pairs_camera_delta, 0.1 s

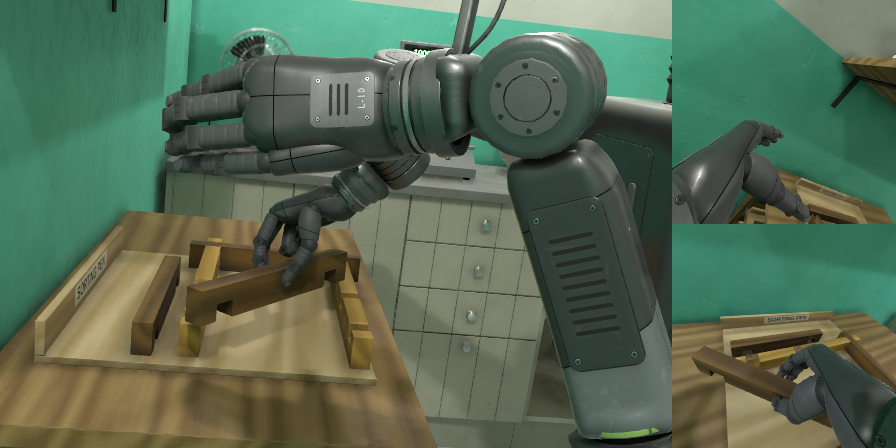R -80 65 998, -33 93 -13, -81 -22 54, 20, tips 14 29 124, 23 65 125, 6 65 125, -10 42 56, -22 42 51. L -61 -80 565, -44 9 89, 90 5 44, 96, tips 15 12 123, 21 -106 124, 4 -106 125, -13 -107 122, -28 -104 102. Base. Camera 406, 11 -97 -22

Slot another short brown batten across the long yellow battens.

R: position x=+4 y=+2 z=-7 rotation rx=-1.1 ry=+10.2 rz=+2.3 grip=-15 thumb thumb_x=+3 thumb_y=+26 thumb_z=-10 index index_x=-2 index_y=-15 index_z=-5 middle middle_x=+0 middle_y=-14 middle_z=-6 ring ring_x=+0 ring_y=+0 ring_z=+0 little little_x=+1 little_y=-1 little_z=+1 | L: position x=+0 y=+0 z=+0 rotation rx=-0.1 ry=+0.0 rz=+0.1 | base forward=+0 left=+0 turn_left=+0.0
